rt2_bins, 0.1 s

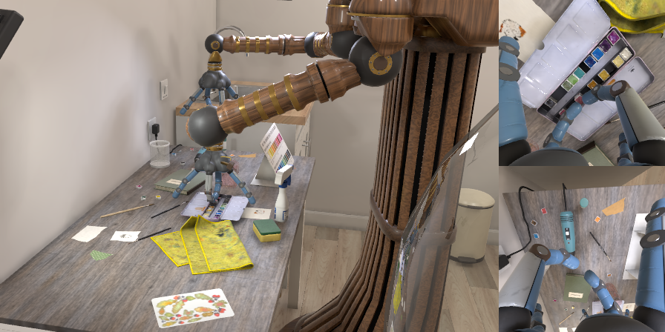R 561 -661 214, 0 0 -100, -55 84 0, 21, tips 0 -20 163, 144 0 160, 0 20 163, -146 0 157. L 514 -162 20, -1 15 -99, 17 98 14, 9, tips 0 15 163, 137 0 165, 0 -14 163, -137 0 164. Base. Camera 342 1567 749, 3 -95 -33, -100 -4 3

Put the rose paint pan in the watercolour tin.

0 128 128 128 128 128 128 228 128 128 128 128 128 128 128 128 128 128 128 128 128 128 127 128 128 128 255 128 128 128 128 128 128 128 128 128 128 128 128 128 128 128
